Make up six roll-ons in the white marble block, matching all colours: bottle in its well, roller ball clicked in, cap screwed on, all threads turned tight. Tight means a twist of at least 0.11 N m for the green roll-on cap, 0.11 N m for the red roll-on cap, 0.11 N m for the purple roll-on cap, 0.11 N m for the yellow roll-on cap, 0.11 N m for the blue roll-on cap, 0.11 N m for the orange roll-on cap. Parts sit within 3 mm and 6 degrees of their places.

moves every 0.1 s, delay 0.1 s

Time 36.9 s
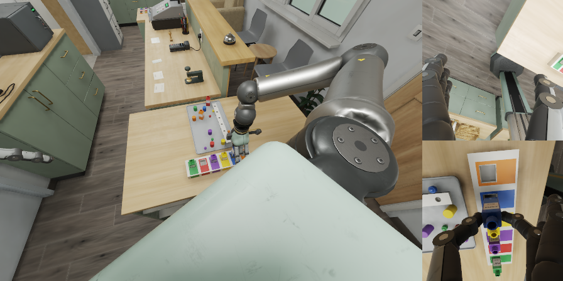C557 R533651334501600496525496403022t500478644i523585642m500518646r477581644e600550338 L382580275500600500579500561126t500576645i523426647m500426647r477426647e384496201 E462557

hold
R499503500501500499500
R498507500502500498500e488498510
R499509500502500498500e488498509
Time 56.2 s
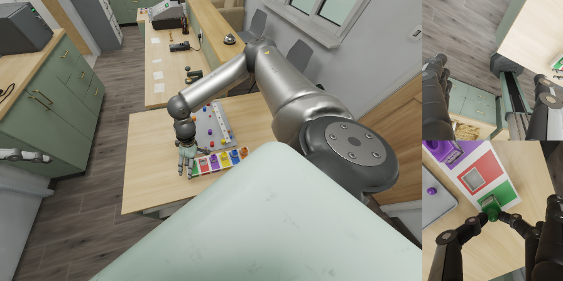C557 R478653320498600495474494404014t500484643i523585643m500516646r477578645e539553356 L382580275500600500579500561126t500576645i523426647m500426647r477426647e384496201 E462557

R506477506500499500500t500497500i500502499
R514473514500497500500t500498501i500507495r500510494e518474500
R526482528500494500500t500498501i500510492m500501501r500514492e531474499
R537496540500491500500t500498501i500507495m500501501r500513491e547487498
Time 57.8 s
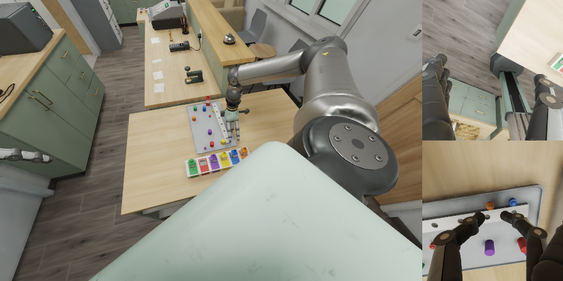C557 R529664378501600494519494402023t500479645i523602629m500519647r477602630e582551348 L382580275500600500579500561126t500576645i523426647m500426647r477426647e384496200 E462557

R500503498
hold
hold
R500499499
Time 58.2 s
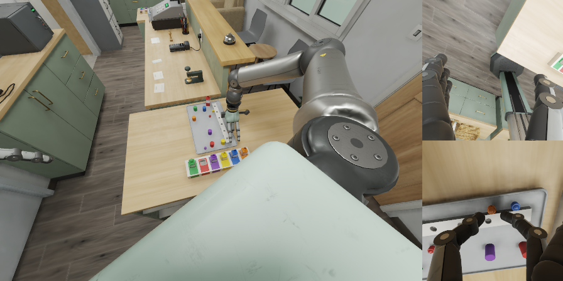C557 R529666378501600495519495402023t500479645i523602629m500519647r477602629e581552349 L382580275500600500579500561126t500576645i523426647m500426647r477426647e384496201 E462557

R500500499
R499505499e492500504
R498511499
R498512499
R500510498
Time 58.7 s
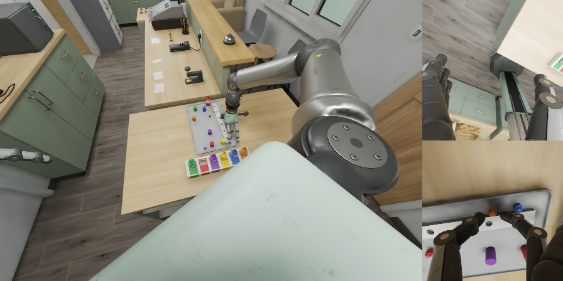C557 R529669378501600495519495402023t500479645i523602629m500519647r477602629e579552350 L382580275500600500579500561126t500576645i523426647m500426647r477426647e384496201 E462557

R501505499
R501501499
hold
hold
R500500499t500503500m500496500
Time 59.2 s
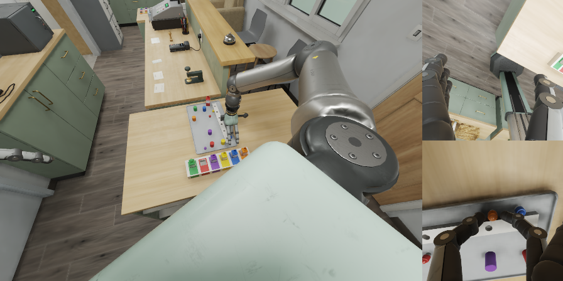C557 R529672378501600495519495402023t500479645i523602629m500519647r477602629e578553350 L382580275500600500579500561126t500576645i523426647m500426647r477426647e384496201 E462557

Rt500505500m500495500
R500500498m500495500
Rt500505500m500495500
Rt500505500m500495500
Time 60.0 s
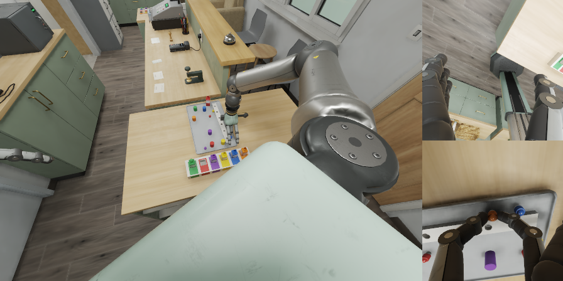C557 R529671378501600495519495402010t500485645i523602630m500513646r477601630e578553350 L382580275500600500579500561126t500576645i523426647m500426647r477426647e384496201 E462557

R503468491i500494505r500494505
R508462477500499500500t500531481i500494505m500456467r500494505
R515462461499498500500t500527485i500494505m500459472r500493505
R520469451499498500500t500529482i500493505m500456467r500493505
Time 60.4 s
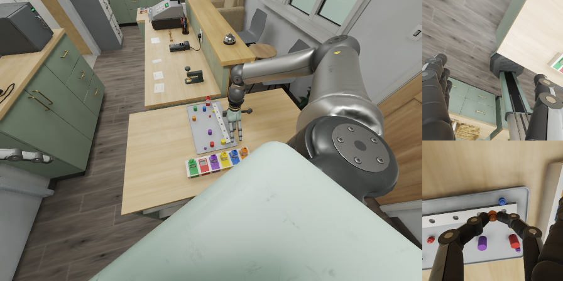C557 R532656371501600495520495402008t500487644i523596635m500512646r477595636e587549346 L382580275500600500579500561126t500576645i523426647m500426647r477426647e384496200 E462557

R521475447500498500500r500493504
R522481445500498500500r500493504
R521485447499498500500t500529483i500496502r500493504
R517494456i500495503r500493504
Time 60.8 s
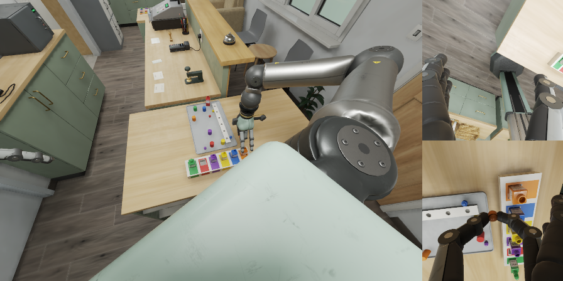C557 R541646348501600496523496403008t500487643i523589640m500512646r477586641e605550334 L382580275500600500579500561126t500576645i523426647m500426647r477426647e384496201 E462557

R511502469499499499500
R506506484t500527484i500495503m500458470r500496502
R502507495t500522489i500495502m500464478r500496502
Rt500516493i500495502m500472485r500495502
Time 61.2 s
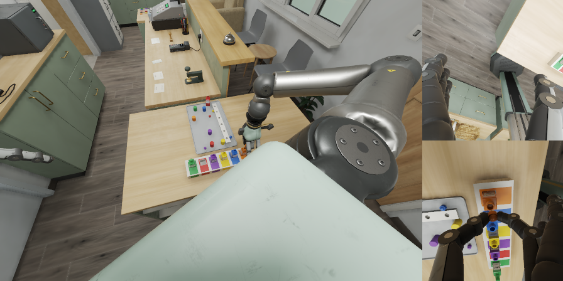C557 R545647338502600495525495403008t500487643i523584643m500512646r477580644e612552327 L382580275500600500579500561126t500576645i523426647m500426647r477426647e384496201 E462557

R500501499t500513495m500477489
Ri500496501r500498500
Ri500497501
hold
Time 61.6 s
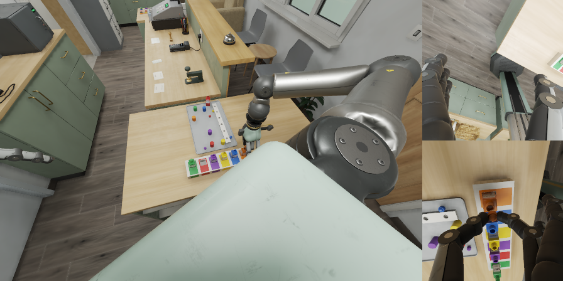C557 R546648337502600495525494403009t500486644i523578645m500512646r477576646e612552327 L382580275500600500579500561126t500576645i523426647m500426647r477426647e384496201 E462557

R500503500
R500508501
R500509501
R501508500
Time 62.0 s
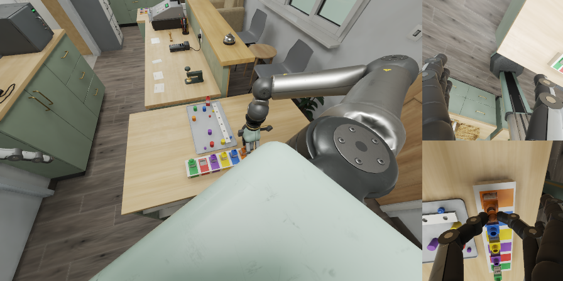C557 R545651338502600494525494403009t500485644i523577645m500512646r477576645e611552327 L382580275500600500579500561126t500576645i523426647m500426647r477426647e384496201 E462557

R501507498
R500507498
R500508499
R501510499t500516493i500501500m500475487r500501500
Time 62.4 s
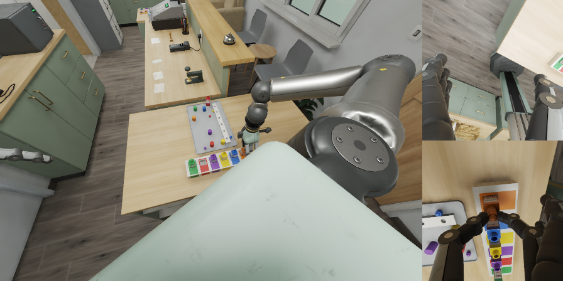C557 R545654338502600495525494403009t500486644i523577645m500512646r477576645e610552328 L382580275500600500579500561126t500576645i523426647m500426647r477426647e384496201 E462557

Rt500519491m500470484
Rt500522489m500466480
Rt500524487m500462477
Rt500527485m500459472
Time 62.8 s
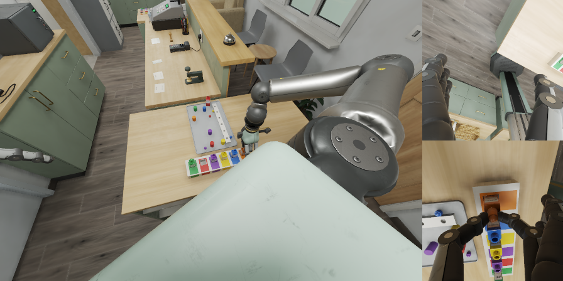C557 R545654339501600495525495403008t500487643i523578645m500513645r477577645e610552329 L382581276500600500579500561126t500576645i523426647m500426647r477426647e384496202 E462557

Rt500522489m500465480
R502503498t500508497m500487495
R502499498t500499500m500500501
R502498499
R501497499t500499500m500501500
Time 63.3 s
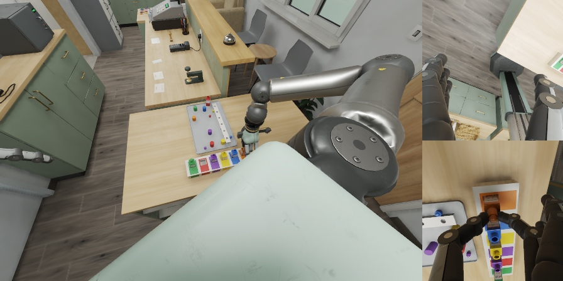C557 R546654338502600495525494403010t500486644i523578645m500513646r477577645e610552329 L382580275500600500579500561126t500576645i523426647m500426647r477426647e384496201 E462557

R500497498
R500497498t500498500m500502499
R500493498t500494500i500508496m500505499r500508496
R498488499500502500500t500492501i500514492m500507500r500514492
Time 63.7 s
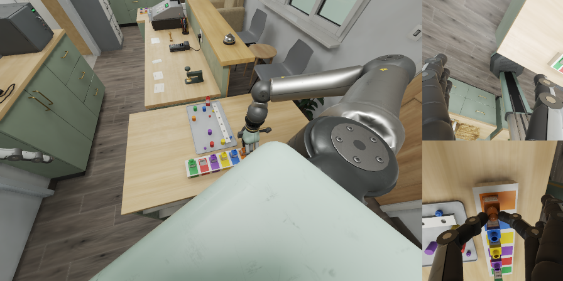C557 R546653338502600494525494403014t500484644i523578645m500516646r477577645e610552328 L382580275500600500579500561126t500576645i523426647m500426647r477426647e384496201 E462557

R491484501500511500500i500516491m500505501r500514492
R482484503500522500500t500496501i500515490r500513491
R471492505500533500500i500512491r500511493
R464501506500542499500i500508493r500509494
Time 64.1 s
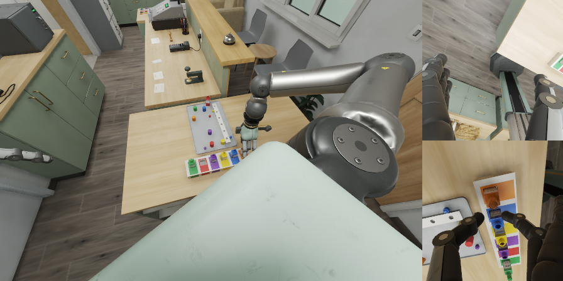C557 R541647339500600494507494400026t500477645i523593637m500521647r477591637e609551330 L382580275500600500579500561126t500576645i523426647m500426647r477426647e384496201 E462557

R462507506500546499500i500506495r500506495e465495530
R461509507501548500500r500504497e464495527
R462510507501548500500e464498525
R462512506500548500500r500504496e462502522
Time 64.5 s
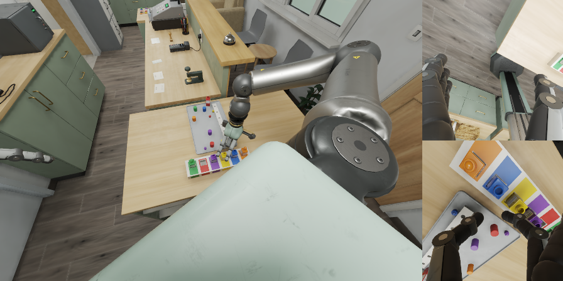C557 R525650342497600496443495418027t500477645i523602629m500522647r477599632e595549341 L382581275500600500579500561126t500576645i523426647m500426647r477426647e384496201 E462557

R462512506500548500500e460504520
R462513506500548500500e459505518
R461515507501547500500r500503498
R463516507501546500500
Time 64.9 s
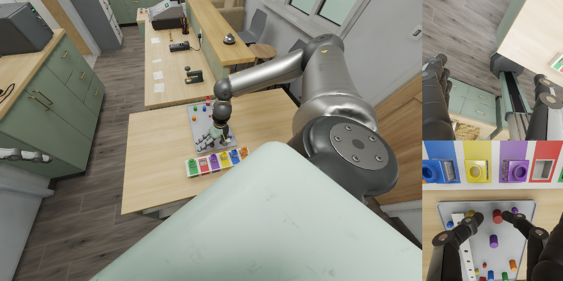C557 R507655345495600498403495477027t500477645i523603629m500522647r477600632e577550351 L382580275500600500579500561126t500576645i523426647m500426647r477426647e384496201 E462557

R471516505501536500500r500504496
R481516502501524500500r500502498
R491513501500513501500
R498507500500504501500
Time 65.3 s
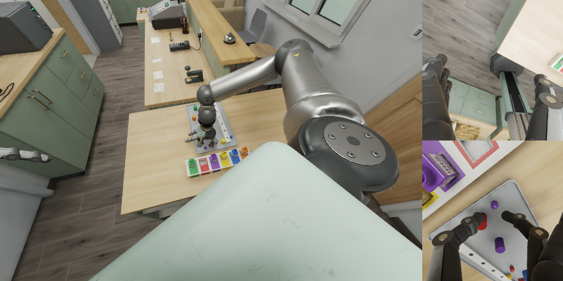C557 R494662348496600502405496531027t500477645i523603629m500522647r477603629e563555354 L382579275500600500579500561126t500576645i523426647m500426647r477426647e385495200 E462557

R501503499
hold
hold
hold
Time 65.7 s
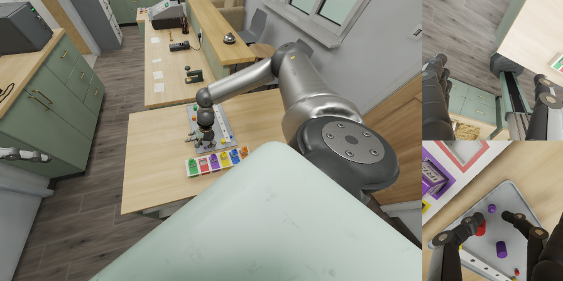C557 R493664348495600502406495534027t500477645i523603629m500522647r477603629e561556355 L382579275500600500579500561126t500576645i523426647m500426647r477426647e384495200 E462557

R500506500
R500513500
R501514499
R501511499
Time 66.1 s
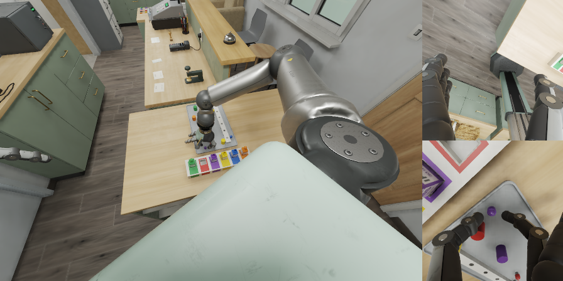C557 R493668348495600502406495534027t500477645i523603629m500522647r477603629e561558355 L382579275500600500579500561126t500576645i523426647m500426647r477426647e385495201 E462557

R501506499
hold
R500499499
hold
Rt500502500m500498500
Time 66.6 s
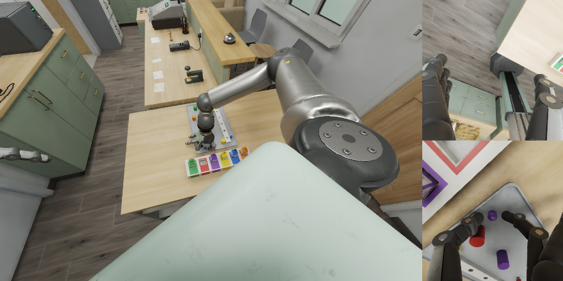C557 R493671348495600502406495534027t500477645i523603629m500521647r477603629e560560354 L382579275500600500579500561126t500576645i523426647m500426647r477426647e385495201 E462557

R500500499t500505500m500495500
Rm500495500
R501500499t500505500m500495500
Rt500505500m500495500
Rt500505500m500495500
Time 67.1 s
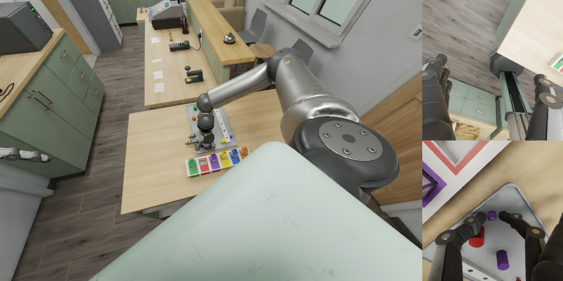C557 R493671348495600502406495534017t500482645i523603629m500516647r477603629e560560354 L382579275500600500579500561126t500576645i523426647m500426647r477426647e385495201 E462557

Rt500505500m500495500
Rt500501500m500498500
R500499499t500512495i500498502m500480491r500497503
R500495499t500523487i500495504m500464477r500494505
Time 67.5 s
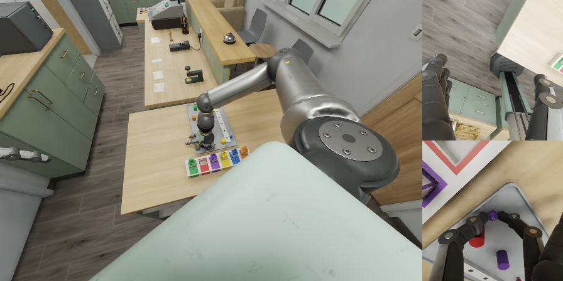C557 R493671348495600502406495534012t500484645i523603629m500514647r477603629e560560354 L382579275500600500579500561126t500576645i523426647m500426647r477426647e385495201 E462557

R500489499t500532480i500494505m500455465r500494505
R501479498500501500500i500494505m500456467r500494505e503487501
R503471495500503500500i500494505r500494505
R508464487500508500500t500530482i500494505r500494505
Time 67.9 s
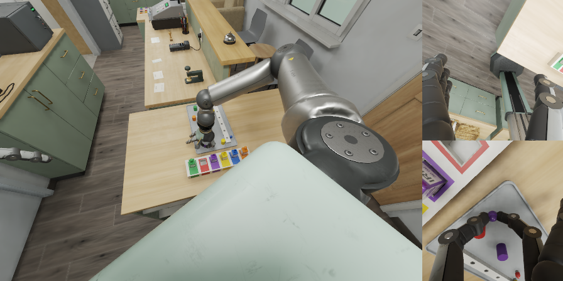C557 R493665347495600502407495535008t500487644i523597634m500512646r477597634e561557354 L382580275500600500579500561126t500576645i523426647m500426647r477426647e385496200 E462557

R514460476500513500500i500493505m500455467r500493505
R520465466500519500500
R524473461500523499500e512491497
R521483465500520499500i500497502r500497502e507493499
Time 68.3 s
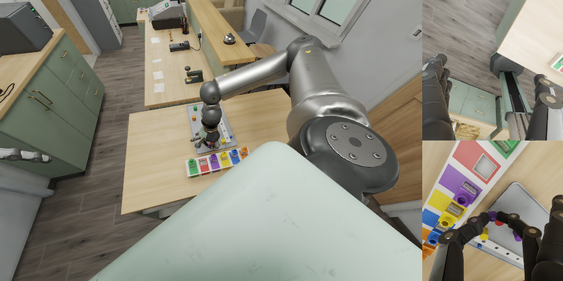C557 R500650336495600503417494556008t500487644i523589640m500512646r477589640e569552353 L382580275500600500579500561126t500576645i523426647m500426647r477426647e384496201 E462557

R515492474500515500500i500497502r500496502
R509499485499509500500
R504503494499504499500
R501503498m500455466r500496502
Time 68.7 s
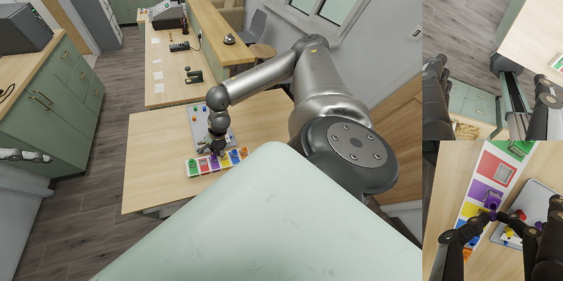C557 R506647327496600504430494571008t500487644i523587641m500512646r477585642e572551353 L382580275500600500579500561126t500576645i523426647m500426647r477426647e384496201 E462557

R500501499
Rr500495502
hold
hold
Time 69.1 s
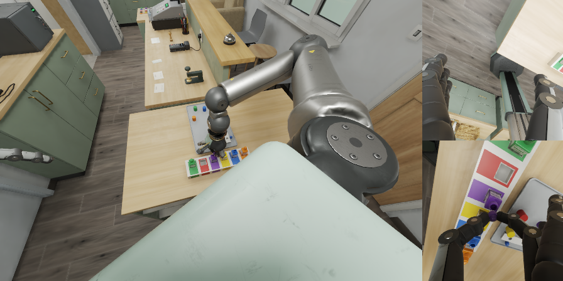C557 R506648327497600504430495571008t500487644i523586642m500512646r477581644e571551353 L382580275500600500579500561126t500576645i523426647m500426647r477426647e384496201 E462557

R499502499500500502500r500497501
R498504500500500503500
R499505500
R499505499
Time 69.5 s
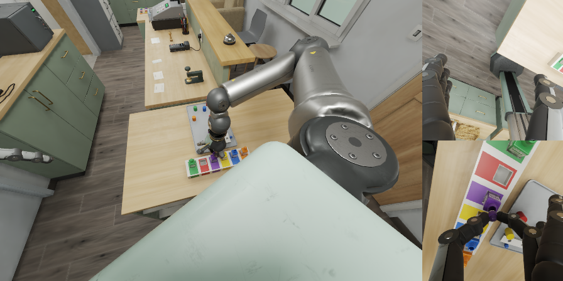C557 R505649327494600504430493571008t500487644i523586642m500512646r477578645e572552352 L382580275500600500579500561126t500576645i523426647m500426647r477426647e384496201 E462557

R499505499
R500506499
R501508499
R501509499
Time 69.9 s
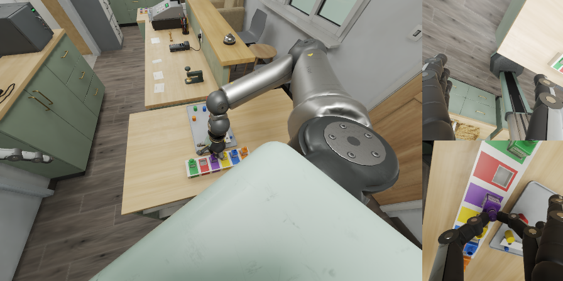C557 R505652327494600504430493571008t500487644i523586642m500512646r477578645e572553352 L382580275500600500579500561126t500576645i523426647m500426647r477426647e384496201 E462557

R501508499
R501510499
hold
hold
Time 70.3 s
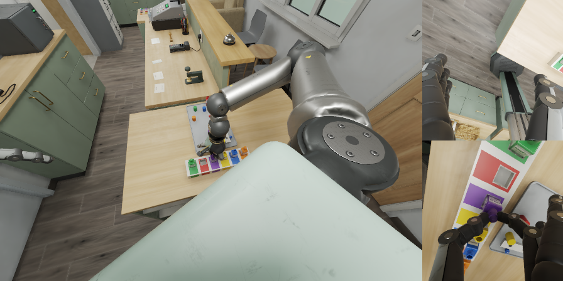C557 R505654328494600504430493571008t500487643i523586642m500512646r477578645e572555353 L382580275500600500579500561126t500576645i523426647m500426647r477426647e384496202 E462557

hold
Rm500455468
Rt500523488m500464478
R501504499t500508497m500486495
R501500499t500499500m500499500
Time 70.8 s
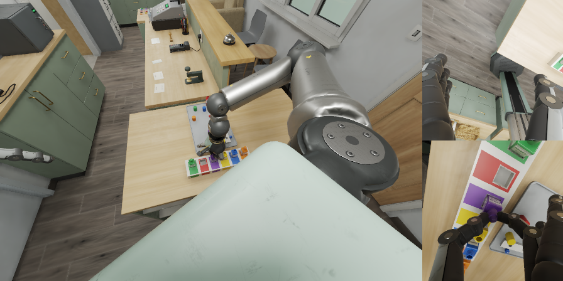C557 R505654328494600504430493571008t500487643i523586642m500512645r477578645e572555353 L382580276500600500579500561126t500576645i523426647m500426647r477426647e384496202 E462557

R500499499m500499500
R500498499m500500499
Rt500500499m500500499
R501497499t500498500i500501499m500503500r500502499
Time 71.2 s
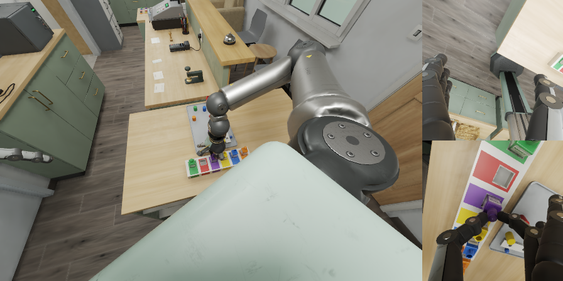C557 R505653327494600503430493571012t500484644i523586642m500514646r477578645e572554352 L382580275500600500579500561126t500576645i523426647m500426647r477426647e384496201 E462557

R501492499t500493500i500506496m500506500r500509495
R502487501500501500500t500491501i500509494m500508500r500514493
R507485509500504500500t500493501i500510493m500505500r500518489
R514487519500508500500t500497501i500508494r500515491
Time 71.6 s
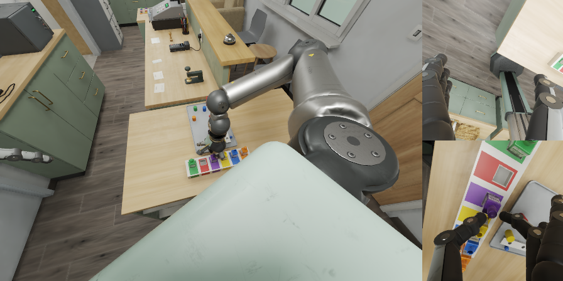C557 R505650328494600504430493571022t500480644i523591639m500519646r477584641e573553352 L382580275500600500579500561126t500576645i523426647m500426647r477426647e384496201 E462557

R523499531500513500500r500511492e531494488
R530511541500516499500i500504496r500507494
R531518543500517499500i500504496
R532521543500517499500r500503498
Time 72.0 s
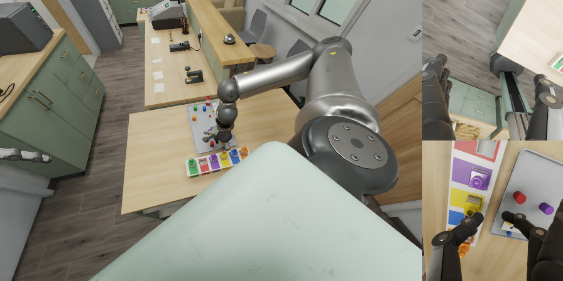C557 R514649341495600504444494583027t500477645i523598633m500522646r477600632e586551347 L382580275500600500579500561126t500576645i523426647m500426647r477426647e384496201 E462557

R531522543500517499500i500505496
R529521540501516499500
R523519532501513499500
R516515522501509500500i500504497
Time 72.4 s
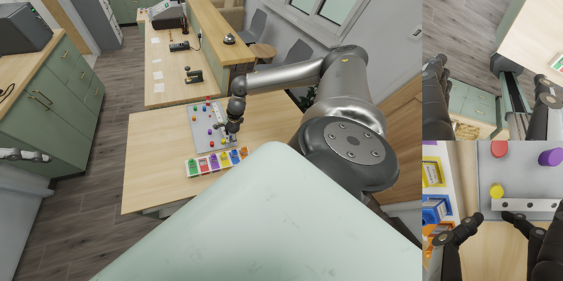C557 R528659360498600504467495594027t500477645i523599632m500522646r477603629e594553342 L382580275500600500579500561126t500576645i523426647m500426647r477426647e384496201 E462557

R509511512501505500500
R503506504
R501502499
R500500498
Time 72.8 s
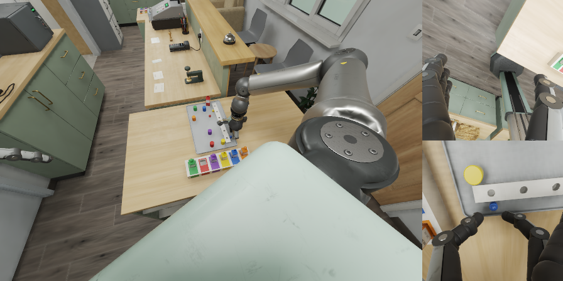C557 R532665367499600505476495597027t500477645i523602629m500522646r477603629e594555341 L382580275500600500579500561126t500576645i523426647m500426647r477426647e384496201 E462557

R499499498500501500500
R499499499
hold
hold
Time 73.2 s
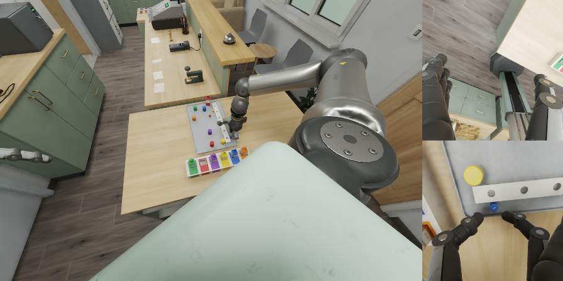C557 R532665367499600505477495597027t500477645i523603629m500522646r477603629e594555342 L382580275500600500579500561126t500576645i523426647m500426647r477426647e384496201 E462557

R498503500e494498504
R497507502
R498509501
R500510499
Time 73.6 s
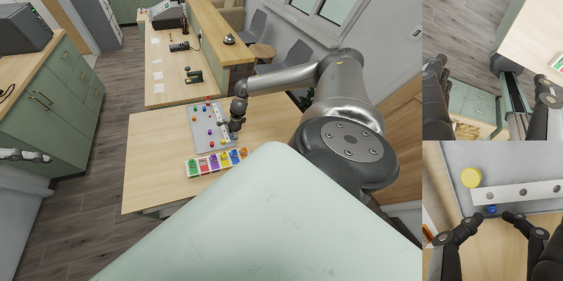C557 R531667368499600505477495597027t500477645i523603629m500522646r477603629e592555343 L382580275500600500579500561126t500576645i523426647m500426647r477426647e384496201 E462557

R500508499
R500506499
R500503499
hold
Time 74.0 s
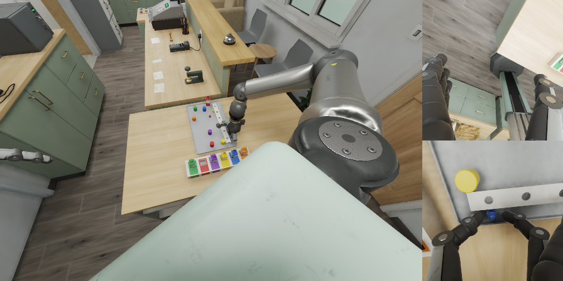C557 R531671368499600505477495597027t500477645i523603629m500522646r477603629e591556344 L382580275500600500579500561126t500576645i523426647m500426647r477426647e384496201 E462557

hold
R501500498t500501500
R501501497t500505500m500496500
hold
Rt500505500
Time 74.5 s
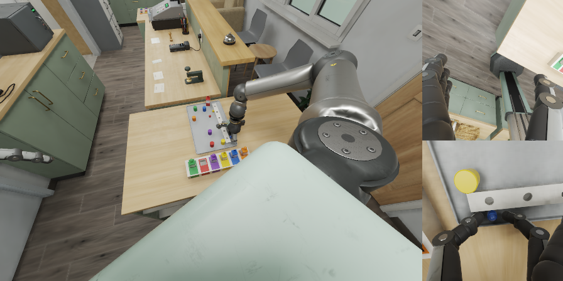C557 R531672367499600505477495597026t500478645i523603629m500521646r477603629e591557344 L382580275500600500579500561126t500576645i523426647m500426647r477426647e384496201 E462557

Rt500505500m500496500
Rt500505500
Rt500505500m500496500
R500498499t500505500m500496500
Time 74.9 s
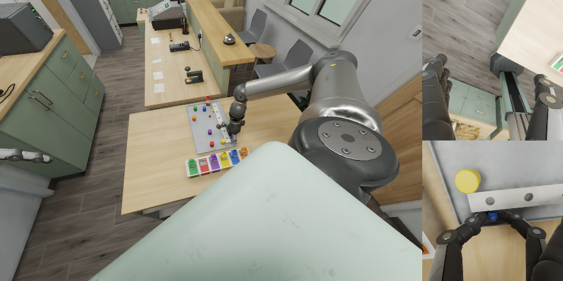C557 R531672367499600505477495597016t500483645i523603629m500517646r477603629e591557344 L382580275500600500579500561126t500576645i523426647m500426647r477426647e384496201 E462557

R500494499t500501500m500501500
R500488498t500511495i500497503m500482492r500497502
R500478493500498500500t500523488i500494505m500465480r500494505
R499470485500496500500t500531481m500455468r500494505
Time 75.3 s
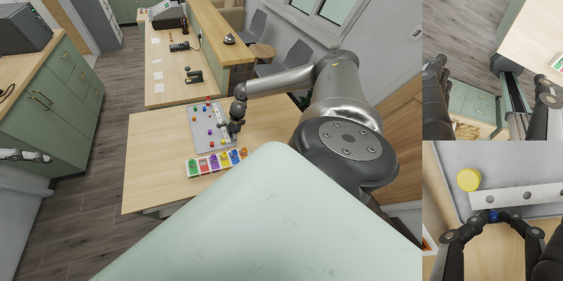C557 R532670367499600505477495597012t500486645i523603629m500515646r477602630e592556343 L382580275500600500579500561126t500576645i523426647m500426647r477426647e384496201 E462557

R500467469500493500500t500530481i500494505m500457469r500494505
R501466455500490500500t500530481i500494505r500494505
R501469448500488500500i500494505r500493505
R501473447500488500500t500529482i500493505r500493504
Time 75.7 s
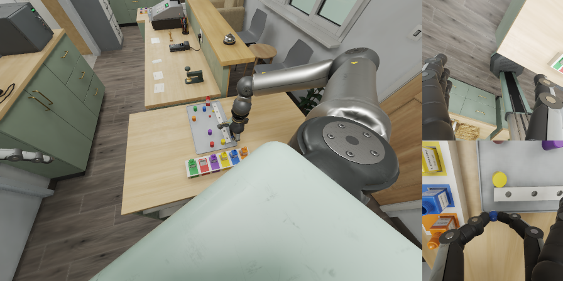C557 R532656355498600505466494594008t500488644i523596635m500513645r477595635e599553338 L382580275500600500579500561126t500576645i523426647m500426647r477426647e384496201 E462557

R501480455499490500500m500457469r500493504
R501488467499492499500r500493504
R500497481499495499500i500497502r500493504
R500503492i500497502r500493504
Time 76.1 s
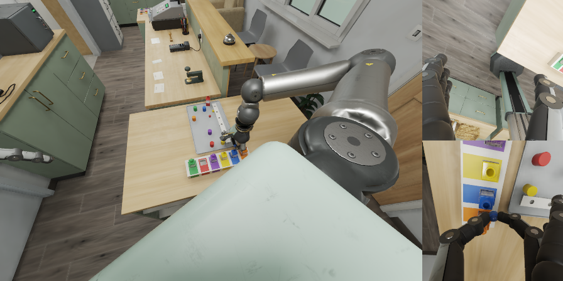C557 R532647336497600505452494588008t500488644i523589640m500514645r477587640e603552335 L382580275500600500579500561126t500576645i523426647m500426647r477426647e384496201 E462557

hold
R500500498r500495502
hold
hold
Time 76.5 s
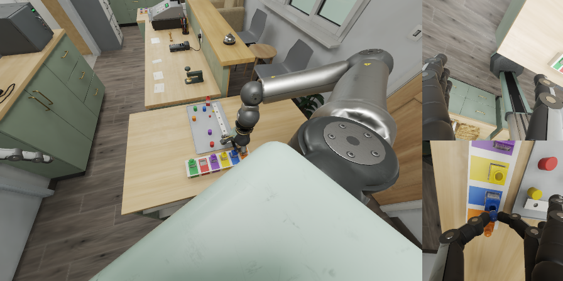C557 R532648334498600504451495587008t500488644i523586642m500514645r477580644e603552335 L382580275500600500579500561126t500576645i523426647m500426647r477426647e384496201 E462557

R501504499500500502500
R501509500500500503500
R501509500
R501508499
